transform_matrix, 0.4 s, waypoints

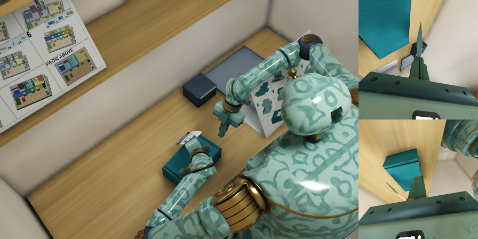R 361 -10 177, -10 40 -91, -97 -23 1, 0. L 395 95 190, 74 -42 -53, 63 14 76, 0. Base. Camera -163 523 1365, 47 -31 -83, -60 -80 -5
right matrix: 0.202 -0.974 -0.103 0.361 -0.889 -0.227 0.397 -0.010 -0.410 0.011 -0.912 0.177; gripper: 0.000
left matrix: 0.246 0.630 0.737 0.395 0.898 0.139 -0.418 0.095 -0.366 0.764 -0.531 0.190; gripper: 0.000
base: 0.000 0.000 0.000

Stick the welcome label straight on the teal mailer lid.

right matrix: 0.189 -0.975 -0.118 0.452 -0.846 -0.223 0.484 0.041 -0.498 0.008 -0.867 0.194
left matrix: 0.244 0.631 0.736 0.372 0.898 0.139 -0.417 0.102 -0.366 0.763 -0.533 0.182
